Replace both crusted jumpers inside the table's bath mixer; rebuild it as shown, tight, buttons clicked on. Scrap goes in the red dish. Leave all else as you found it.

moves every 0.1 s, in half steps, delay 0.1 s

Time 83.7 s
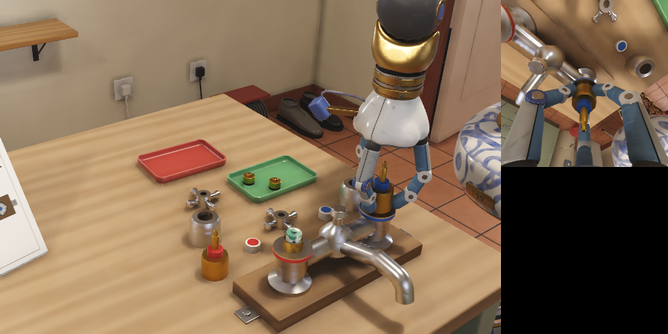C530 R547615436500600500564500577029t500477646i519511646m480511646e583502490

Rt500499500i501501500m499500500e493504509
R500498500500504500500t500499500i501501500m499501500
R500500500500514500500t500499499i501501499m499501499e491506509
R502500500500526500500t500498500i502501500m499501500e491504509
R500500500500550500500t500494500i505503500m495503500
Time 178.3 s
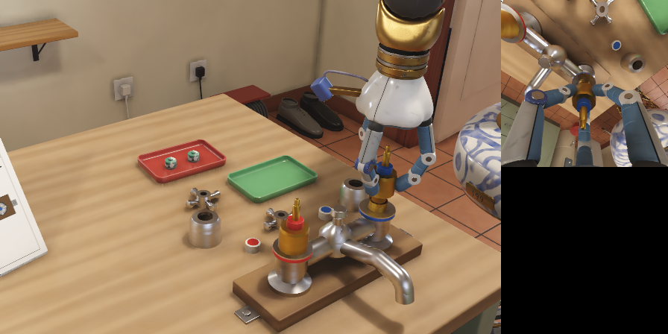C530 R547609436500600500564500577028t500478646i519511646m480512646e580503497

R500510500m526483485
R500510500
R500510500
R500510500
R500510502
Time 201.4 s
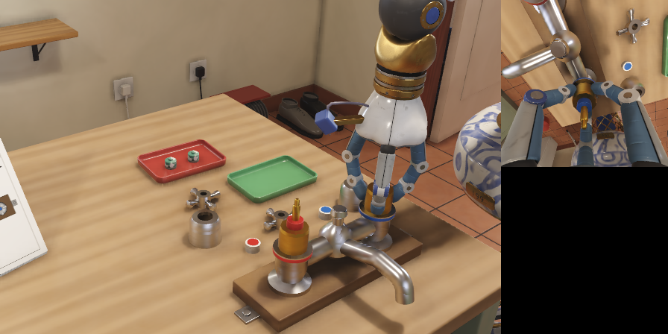C530 R547615436500600500527500596029t500478646i520508646m483514646e602500466

R500498502500516500500
R500498502500512500500t501519491i470494484
R500498500500512500500
R500498500500512500500t501519491i469495484m518478486
R500498500500512500500
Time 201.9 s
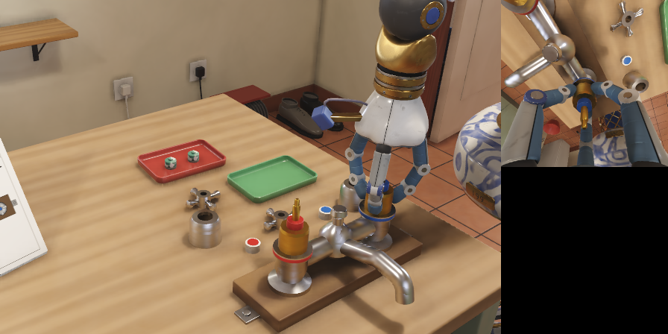C530 R547615436499600500537500593029t500478646i521508646m483515645e602500465

R500498502500512500500t501519491i469496484m517476486
R500498502500512500500
R500500500500498500500
Rt501519490i468497483m516474485
hold
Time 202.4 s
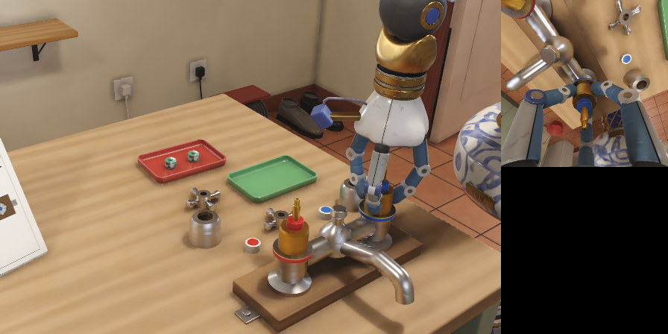C530 R547615436499600500538500593029t500478646i520508646m483515645e602500465

Rt501519490i468498483m516474485
Rt501519491m516473485
Rt501512495i480495491m513485492
R502498500500502500500t500502499i496500499m502497499
Rt500499500i501500500m499500500
R500500500t500499500i500501500m498500500
R500500500500500500500t500499500i500502500m498500500
Rt500498500i501502500m498501500
R500492500t500492500i507507499m492502500
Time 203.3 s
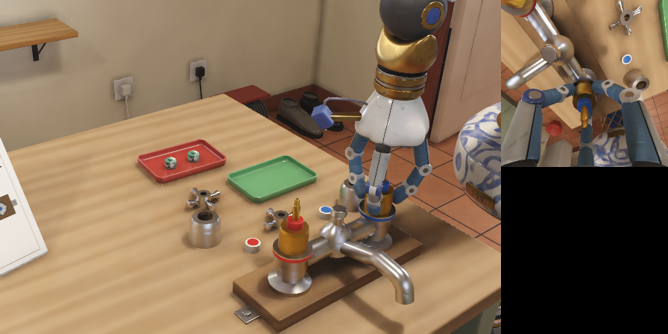C530 R547615436499600500538500593034t500475646i523508647m481516646e603500465

R500474500t500492500i507508499
R500452500500498500500t500495501i505506500m493500501
R500432502500496500500i501503501
R494428501500484500500t500496501i503503501m495501501
R484444502500456500500t500496500
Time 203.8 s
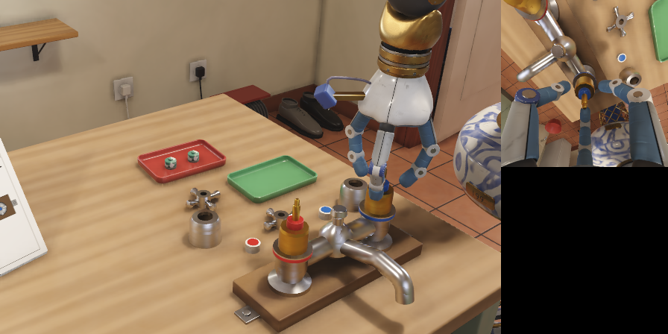C530 R547604436499600500536501593050t500467647i529516647m472517647e607496471

R472466503502428498500m496501500
R455482505502406500500
R445496506502394500500
R441506507502390500500
R441512505500390500500
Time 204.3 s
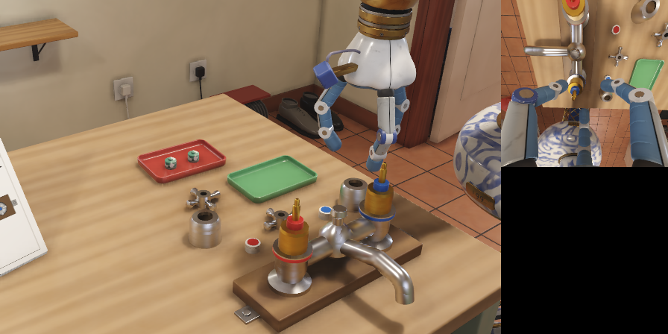C530 R537597437500600500463500593057t500463647i532518647m468518647e600499471

R441516505500390500500
R443520506500392502500
R443524506500390502500
R443524506500390502500
R443526506500390500500
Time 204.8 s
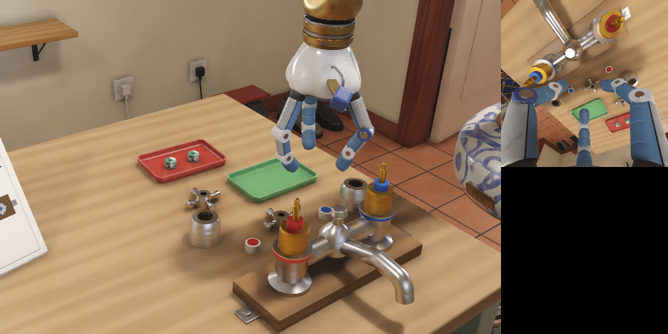C530 R522602438500600500402500520057t500463647i532518647m468518647e586505471

R445526506500390502500
R447528506500392502500
R447528506500392502500
R447530506500390500500
R447530506500390502500
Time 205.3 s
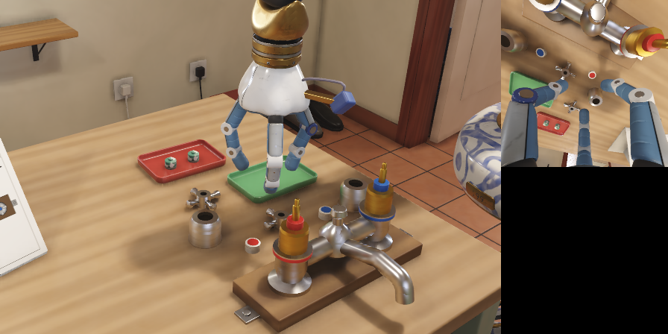C530 R507610440500600500430500429057t500463647i532518647m468518647e572514473

R449530506500390502500
R451530505500390502500
R455530505500392502500
R461528504500392502500
R468524502500392502500
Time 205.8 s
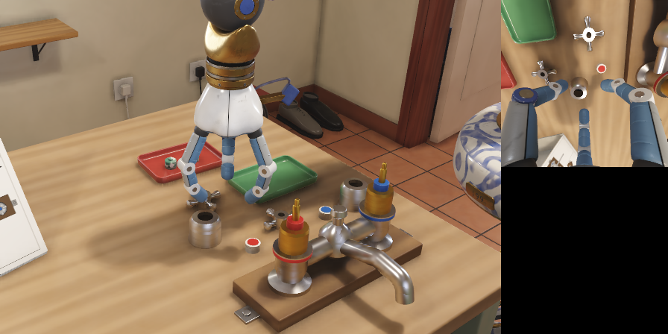C530 R495618441501600500521500402057t500463647i532518647m468518647e560526478

R473520503500400502500
R482516502500422502500
R490512501500448502500
R496506502500474500500
R500502500500492500500
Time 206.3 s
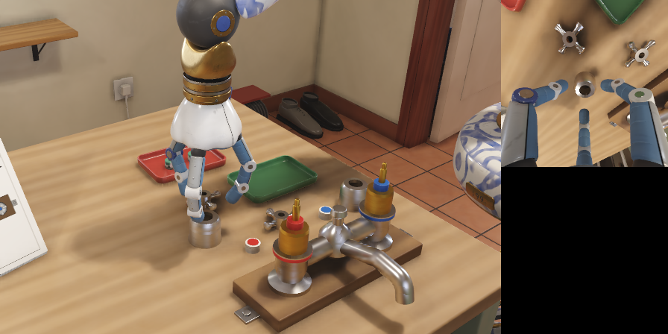C530 R489622441500600500579500439057t500463647i532518647m468518647e555532481

hold
hold
hold
R502512498
R502526496
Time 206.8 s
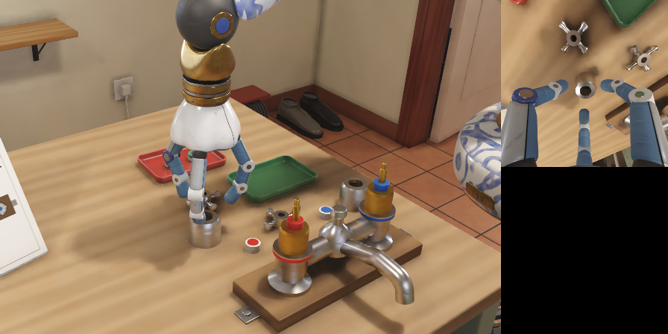C530 R489623441500600500580500440057t500463647i532518647m468518647e555532481

R502540496
R502542496t500503500i497498500m503499500
R500534498t500505500i495497500m505498500
R500522500t500505500
Rt500505500i495497500m505497500
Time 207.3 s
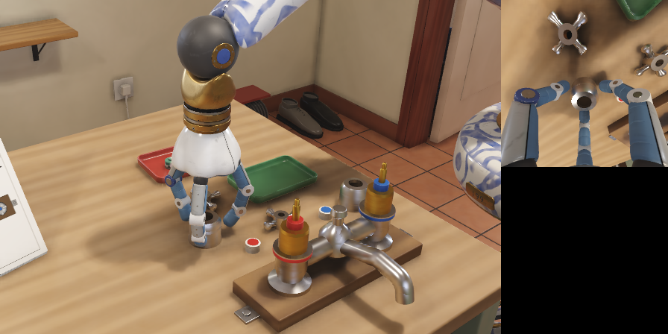C530 R490632440500600500580500440049t500468647i528516647m471517647e553536479

Rt500505500i495497500m505497500
R500500500500498502500t500505500i495497500m505497500
R500500500t500505500i495497500m505497500
R500500500500498500500t500503499i495497498m505497498
R500500500t500510496i486492494m514492494
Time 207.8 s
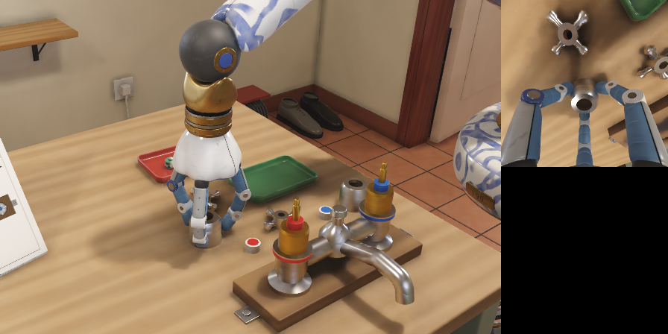C530 R490632440500600500581500441040t500472647i524514647m475514647e553536480

Rt500517492i478487488m522487488
R500500500500498500500t500519492i476487487m524487488
Rm523487488
Rt500517493
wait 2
R502480498
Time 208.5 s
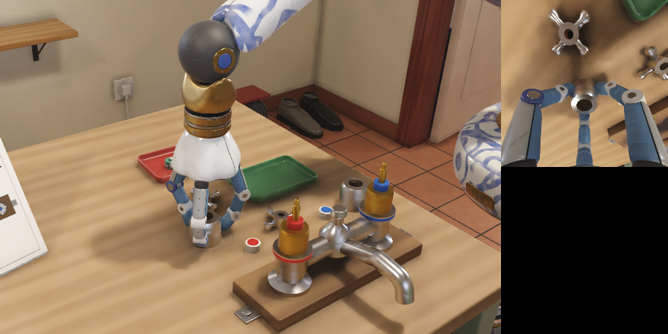C530 R490632440500600500581500442037t500474646i523513646m476514646e553536480

R505460494
R518438482
R532424467
R543414457
R550414451
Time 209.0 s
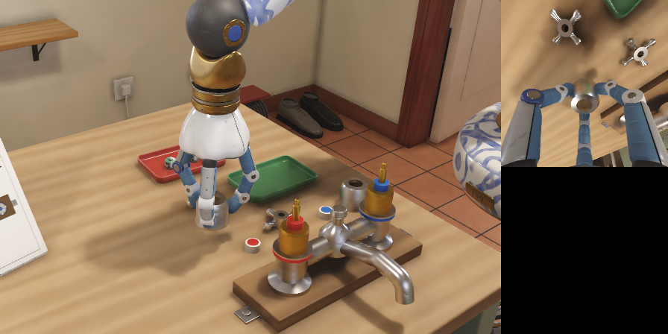C530 R494619436499600500581500442037t500474646i523513646m476513646e559526478

R552416448
R554416446500502498500
R557420444
R557428440
R557450442
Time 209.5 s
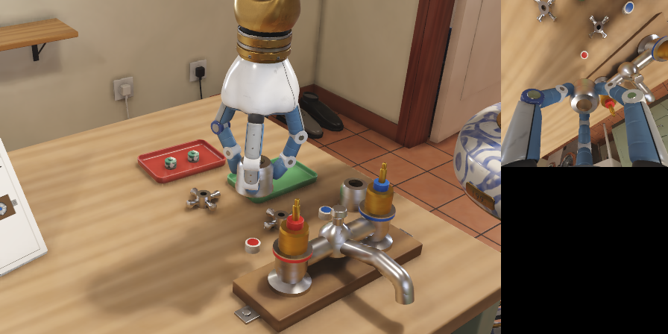C530 R508597422499600500581500441037t500474646i523513646m476513646e569516474

R552476448
R534520466
R514556485
R502562496
R500542500
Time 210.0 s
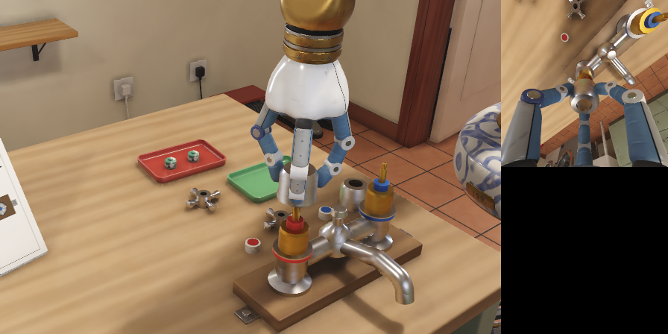C530 R517600413500600500581500441037t500474646i523513646m476513646e571517470

R502522500
hold
hold
hold
hold
R500500500
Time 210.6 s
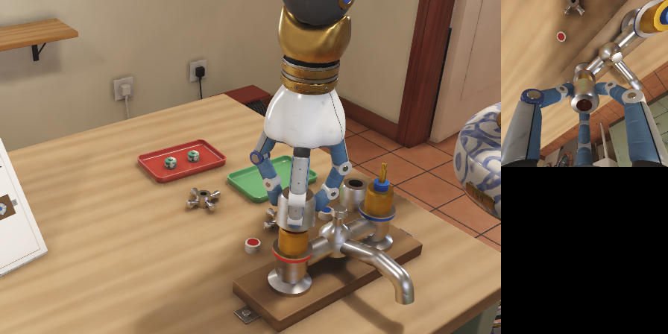C530 R518604412500600500581500441037t500474646i523513646m476513646e570517470

R500502502
R502504502
R502508502
R500510500m524488488
R500510500
R500510500
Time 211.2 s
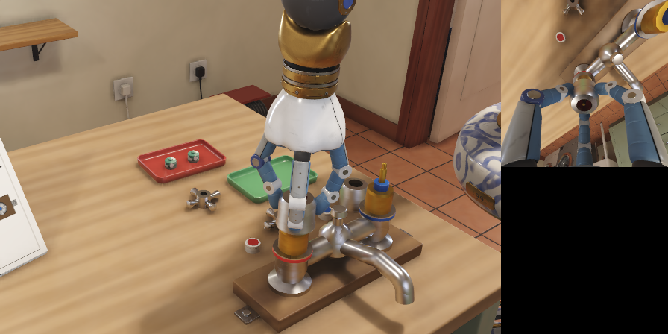C530 R518606413500600500581500441037t500474646i523513646m476514646e570518470

R500510500
R500510500
R500510500
R500510500
R500512500
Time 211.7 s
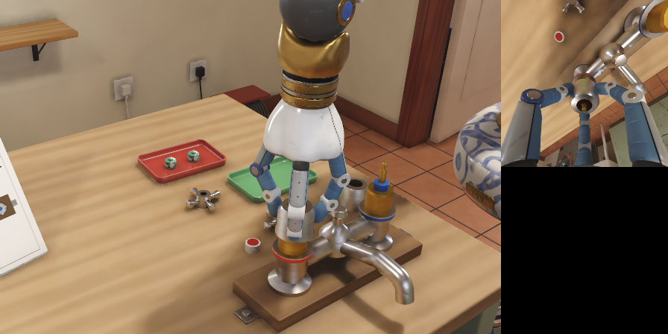C530 R518609413500600500581500441037t500474646i523513646m476514646e569518469

R500512500
R500510500
R500510502
R500510502
R500510500
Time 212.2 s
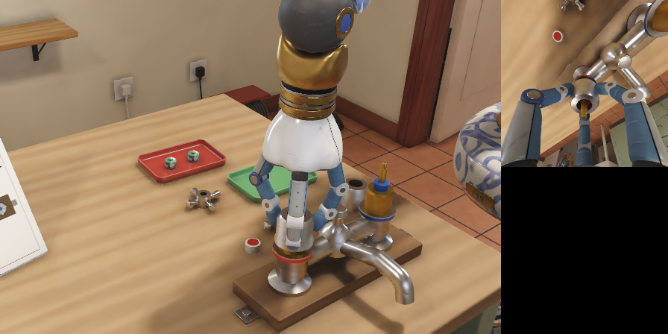C530 R518612413500600500581500441037t500474646i523513646m476514646e568519469

R500510500
R500508500
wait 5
R500502500
hold
hold
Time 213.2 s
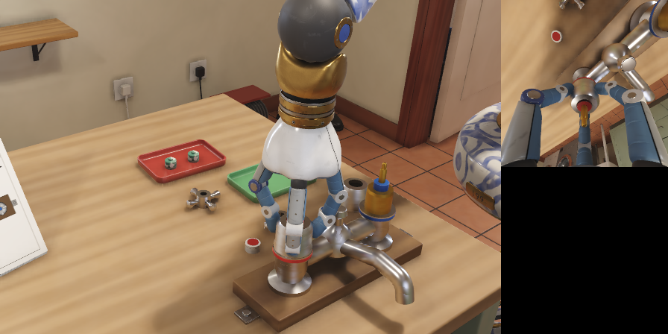C530 R518614413500600500581500441039t500473646i523513647m476514646e568520469

Rt500509497i487494495m512494495
Rt500499500i499500500m501500500
R500502500500498500500i501500500m499500500
R500498500t500499500i501501500m499501500
R500482500t500498500i501501500m499501500
R500460500t500498500i502501500m498501500
R504432504t500492500i508504500m494504500
R507414513i507504500m494503500
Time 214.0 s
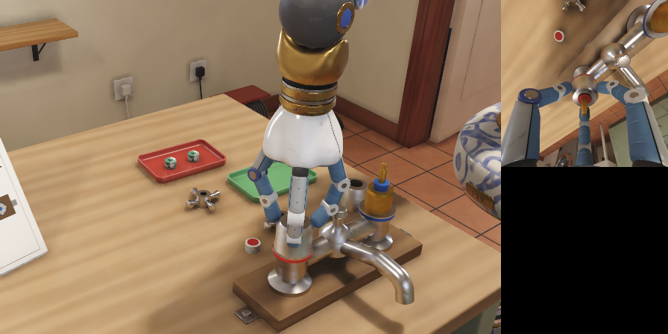C530 R518606413500600500581500442047t500468646i527515647m472516647e570517470

R518418536
R531440560
R543474581
R546506590
R548530592
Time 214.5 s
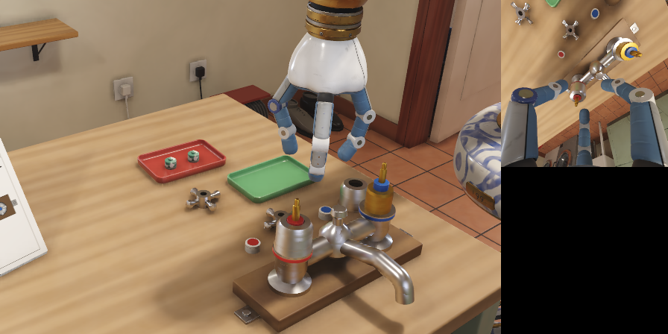C530 R526595429499600500581500441058t500463646i532518647m468518647e582504482

R546542590
R544550588
R543554583
R541560581
R539562579502502500500
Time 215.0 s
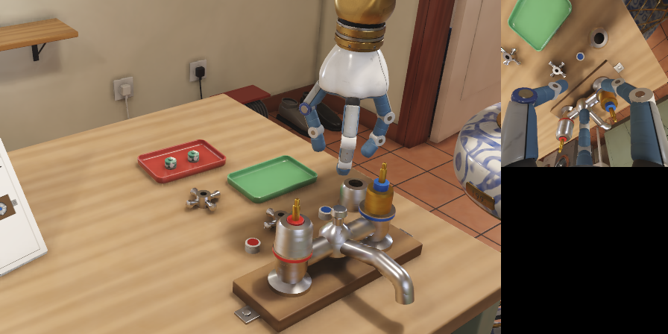C530 R537608451500600499581500442058t500463646i533518647m468518647e591498490

R536562573
R533558564
R525546547
R517534530
R506518515
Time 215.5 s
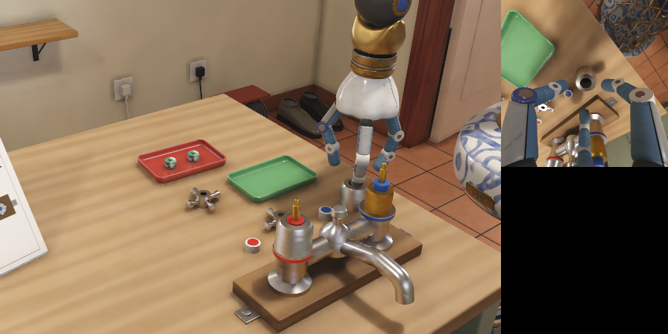C530 R545621466500600500581500441058t500463646i533518647m468518647e591498494

hold
R500500500
hold
R500500500
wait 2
R500514500
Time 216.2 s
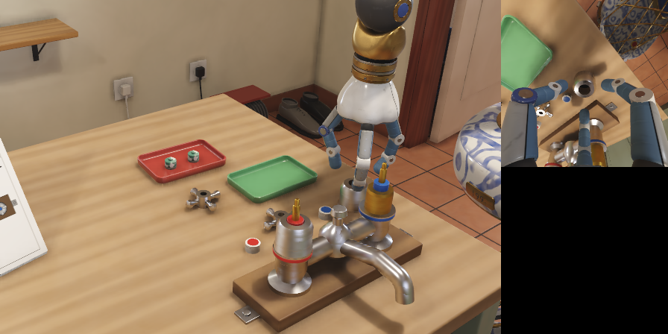C530 R545622466500600500581500441058t500463646i533518647m468518647e591498494

R500528500500502498500
R500538500
R500540500t500502500i497498500m503499500
R500532500t500504500i495497500m505497500
R500522500t500504500
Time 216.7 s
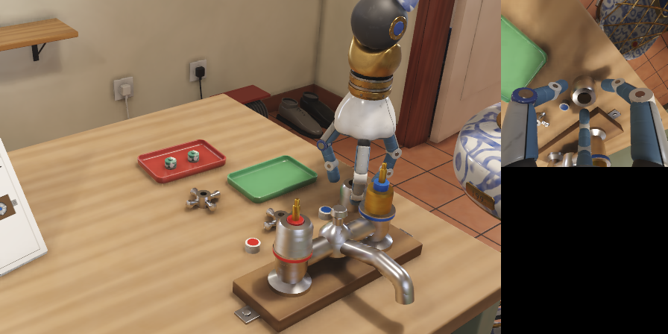C530 R545631466501600500580500440056t500464646i531518647m469518647e584502492

Rt500504500i495497500m505497500
Rt500504500i495497500m505497500
R500498500500498502500t500504500i495497500m505497500
R500500500t500504501i495497500m505497500
Rt500504500i499500499m501500499
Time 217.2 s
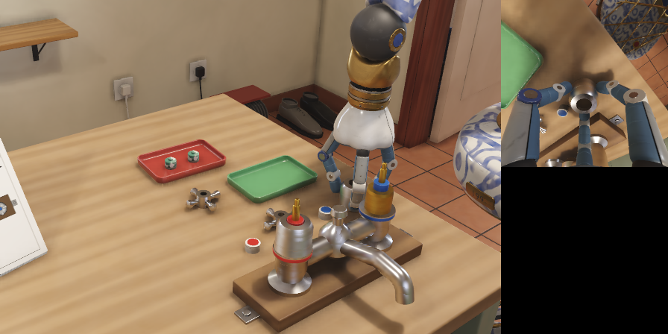C530 R545632466500600500581500441041t500470646i525514647m475514647e583502492

Rt500506498i491495496m509495496
R500500500500498500500t500512495i482490492m518490492
Rt500518492i475486487m524486487
hold
hold
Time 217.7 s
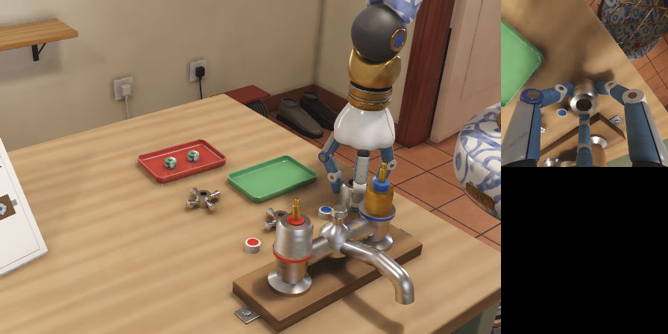C530 R545633466500600500581500442037t500473646i523513646m477513646e583502492

R500484500
R500464500
R500438496
R501418492
R500406482
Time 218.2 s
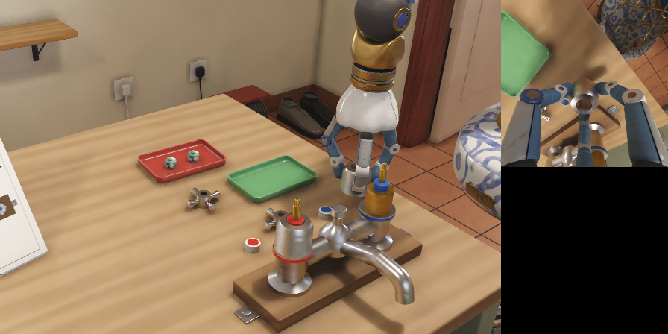C530 R545621466499600500581501441037t500473646i523513646m477513646e592497494

R501402470
R503406454
R505412440
R504426426
R504442416498502498500
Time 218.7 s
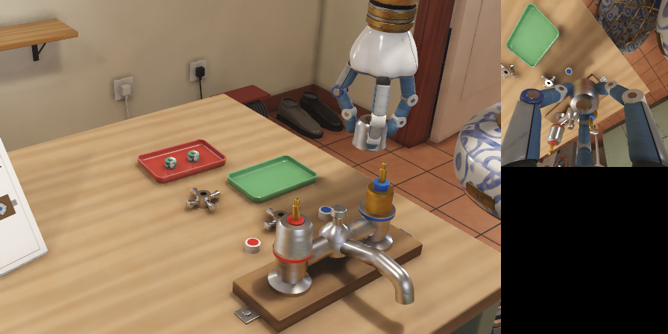C530 R546598453499600500581501441037t500473646i523513646m477513646e604493492

R504466412m523488489
R506492416
R505526442
R501552476
R499552494
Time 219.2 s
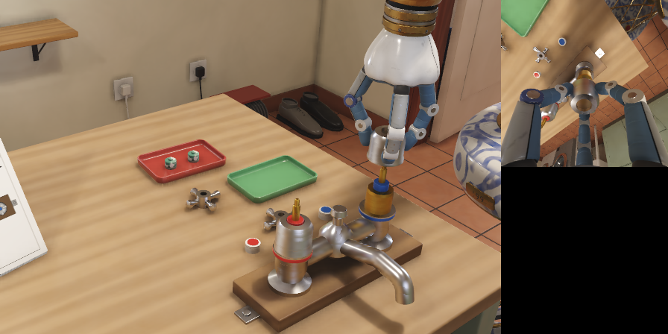C530 R547599436500600500581500441037t500473646i523513646m477513646e596496487

R500538500
R500520500
hold
hold
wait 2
R500500500i476488488m524488488
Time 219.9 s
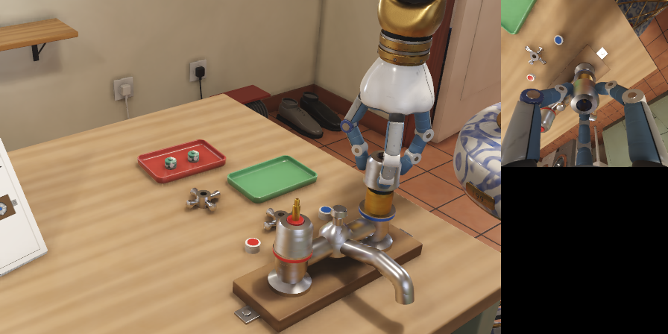C530 R547604436500600500581500441037t500473646i523513646m477513646e594497486

R502502500
R502504500
R500508500
R500510500
R500512500
R500510500
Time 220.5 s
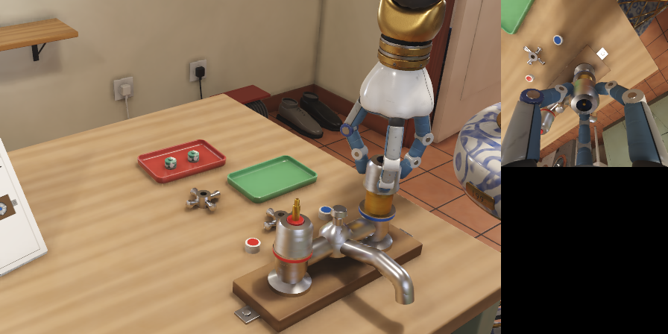C530 R547606436500600500581500441037t500473646i523513646m477513646e593498486

R500510500
R500510500
R500510500
R500510500
R500512500
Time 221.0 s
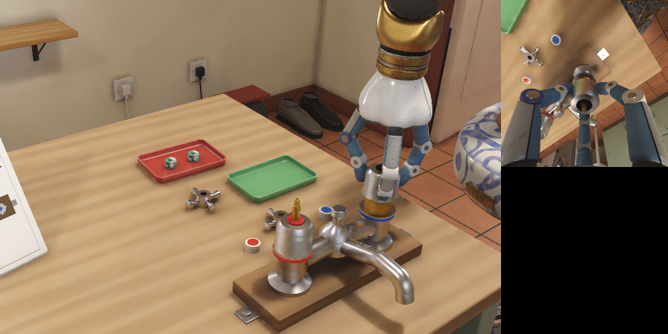C530 R547609436500600500581500441037t500473646i523513646m477513646e591499485

R500512500
R500512500
R500510500
R500510500
R500510500
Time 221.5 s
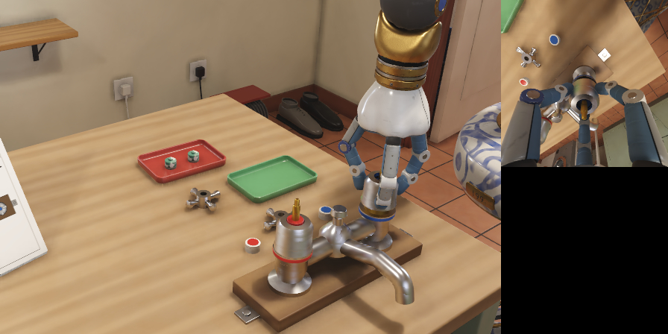C530 R547612436500600500581500441037t500473646i523513646m477513646e589500484

R500510500
R500508500
hold
hold
Rt500513495i482491492m518491492
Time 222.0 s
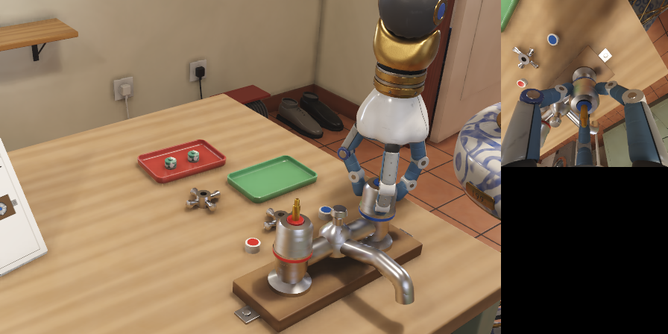C530 R547614436500600500581500441037t500473646i523513646m477513646e588500484

R500500502500498500500t500504499i493497498m506497498
Rt500499500i501500500m499500500
R500498500t500499500i501500500m499500500
R500484500t500498500i502500500m499501500
R500464500t500498500i502501500m499501500
R494448503t500494500i505503500m495503500
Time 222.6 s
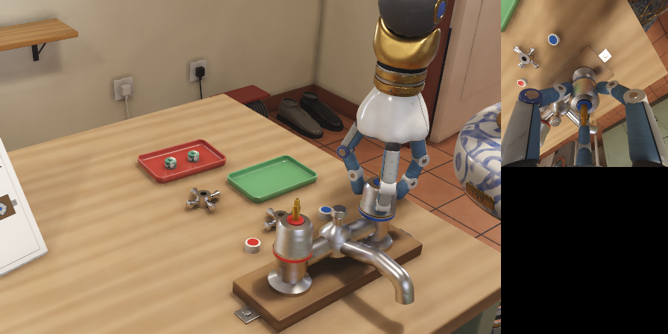C530 R547612436500600500581500441043t500470646i526514647m474514647e590499485

R481444508t500499500i501501500m499501500
R452464519t500501500
R424492530
R409516536t500501500
R405526538
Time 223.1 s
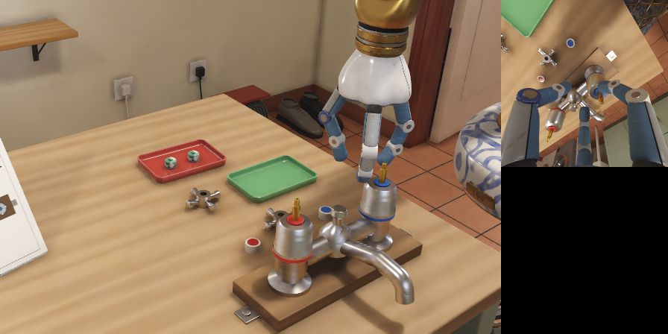C530 R535604440500600500581500441046t500469646i527515647m473516647e586501488

R407532538
R407536536
R407540536
R409542536
R411544536
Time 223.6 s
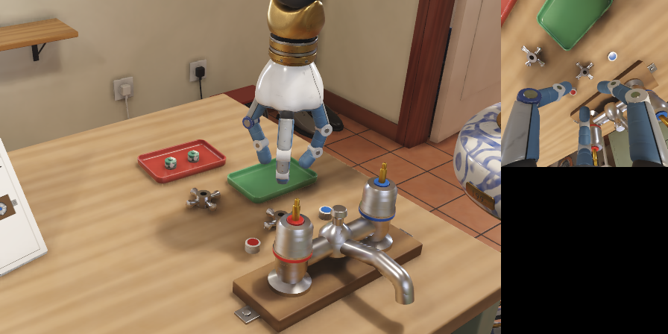C530 R511613450501600500581499442046t500469646i527515647m473516647e569513489

R414544534
R420544531500502502500
R431542526
R447536520
R466528514
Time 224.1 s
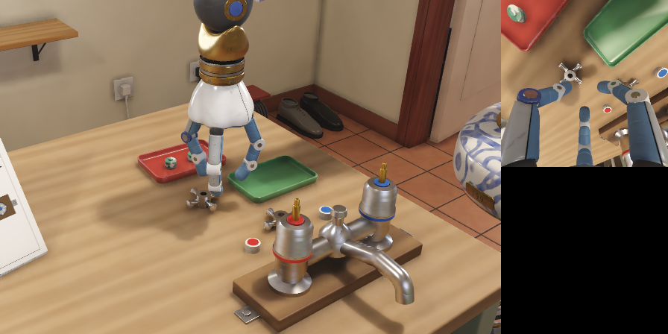C530 R491624458501600500581499441046t500469646i527515647m473516647e556528490

R483516506
R494506501
hold
hold
R500500500
hold
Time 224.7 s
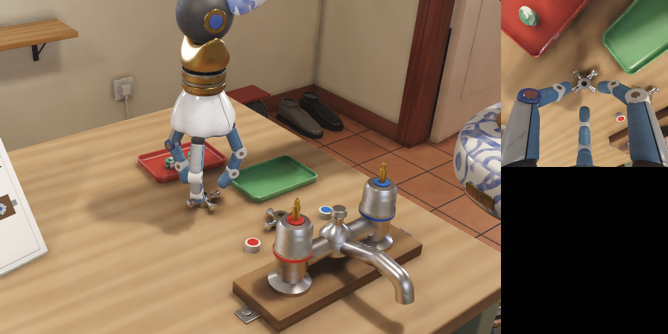C530 R487627459500600500581500441046t500469646i527515647m473516647e554530490

hold
R500518500t500504500i496498500m504498500
R500534500502502500500t500503500i495497499m504497499
R500536500t500501500i498499500m501499500
R500528500t500504500i496498500m504498500
Ri496498500
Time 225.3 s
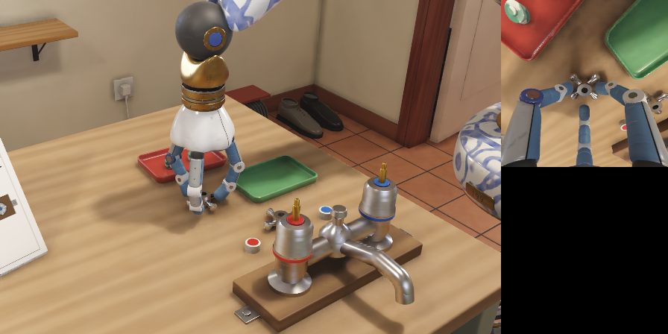C530 R487633459500600501580500440038t500473646i523513647m476514646e553533490

R500506500t500504500m504498500
Rt500504500i496498500m504497500
R500500500498498500500t500504500i496498500m504497500
Rt500504500i496498500m504498500
R500500500500498500500t500504500i496497500m504498500
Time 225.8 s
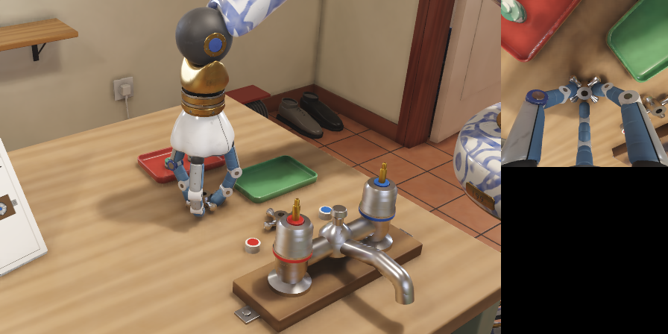C530 R487634459500600500581500441025t500479646i518511647m482510647e552533490

R500500500t500499500i501500500m504498500
R500500500500498500500m504498500
Rm504497500
Rm504497500
R500500500500498500500m504497500
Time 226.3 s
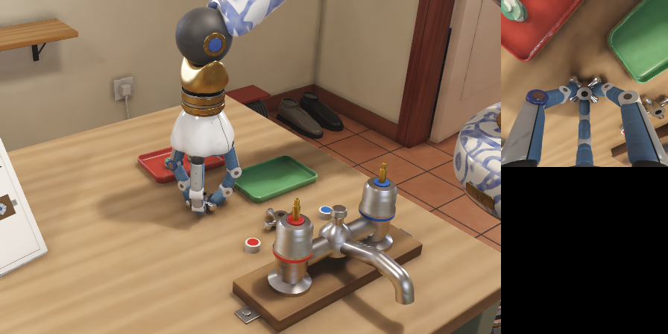C530 R487634459500600500581500442022t500478646i519511647m488507647e552534490

Rm505498500
Rm505498500
R500498500500498500500m505497500
Rm505497500
Rt500503499i495497498m504497497
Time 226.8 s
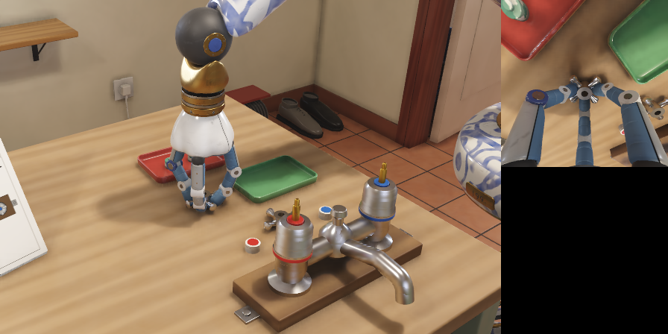C530 R487634459500600500582500443018t500478646i519511647m494503647e552534490

Rt500507498i490494496m507496494
Rt500505498i493496497m504498496
Rt500505498i494496497m505498497
Rt500506498i494495497m505497497
R502496500i493495497
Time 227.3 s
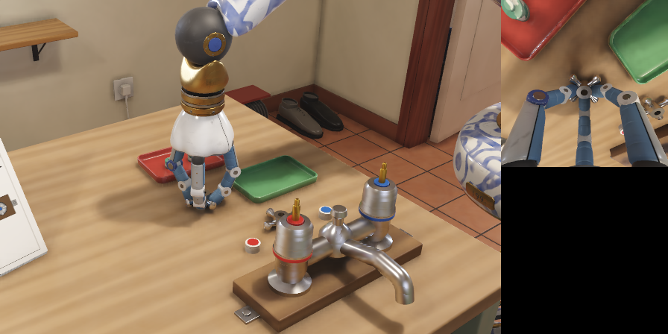C530 R487634459500600500582500443014t500480646i516510646m496503645e552534490

R502482498
R505464493t500506497i493495496m506497496
R517448472
R532436447t500507497i492494496m506496496
R540432432t500508497i491493496m507496496
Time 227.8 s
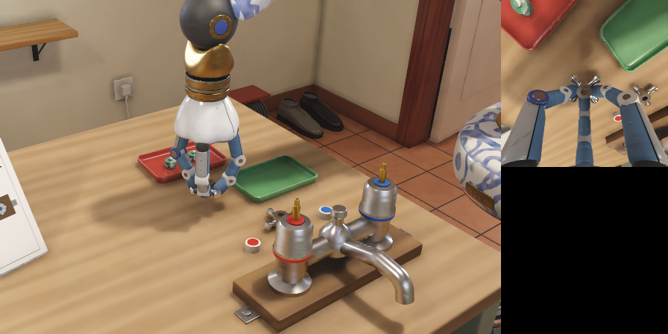C530 R491624453500600500582500443013t500480646i516510646m496502645e556528488

R545430427i491493495m507495495
R547432423500502500500
R549434421
R549436419
R547440419500502498500
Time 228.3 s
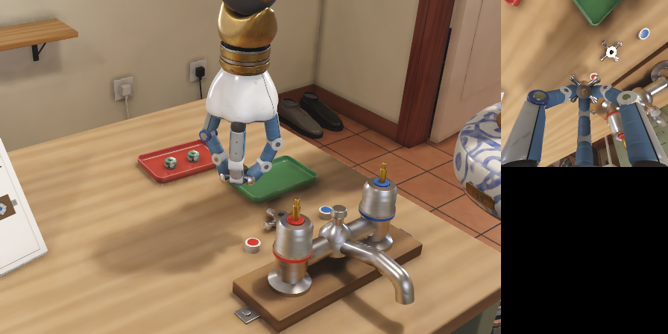C530 R503607434499600500582501442013t500480646i516510646m496502645e565518480

R550442417m507496496
R550446417
R547458421
R542474428
R530498451500502500500
